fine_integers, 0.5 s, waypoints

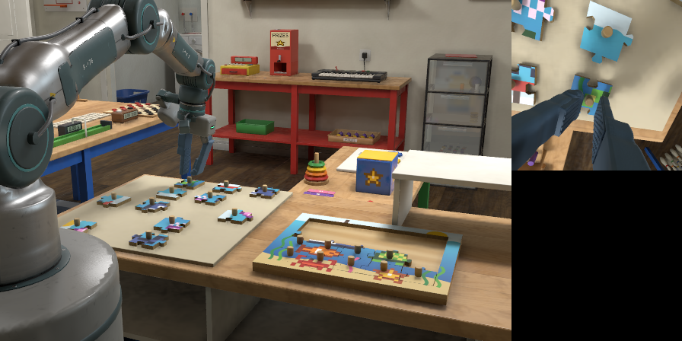R 750 233 50, -1 14 -99, -11 98 14, 19. Base. Camera -434 -660 461, 83 49 -27, 50 -86 0
74992,23265,4994,1684,-31230,-2271,1878,0,0,0

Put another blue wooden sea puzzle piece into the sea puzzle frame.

74943,23186,2912,1818,-31206,-2254,1878,22,19,0
